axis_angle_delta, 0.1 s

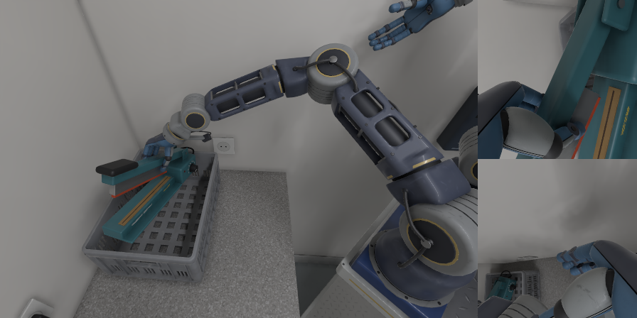R 515 -77 599, 51 81 -29, 38 -52 -77, 81, tips 13 -10 103, 18 89 104, 3 90 105, -11 90 102. L 799 417 263, -21 56 -80, -97 -24 8, 7, tips 25 -29 102, 17 -51 105, 3 -47 103, -10 -44 100. Camera 287 536 753, 54 -46 -70, -65 -76 -1

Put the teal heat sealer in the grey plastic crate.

right position: 0.0 0.0 0.0
left position: -0.5 -0.3 0.0; rotation: 0.10 -0.02 -1.00 6.5; gripper: 0.0; thumb: -0.3 -4.4 -3.4; index: -0.1 3.2 -1.8; middle: 0.1 1.1 -0.6; ring: 0.1 0.4 -0.2
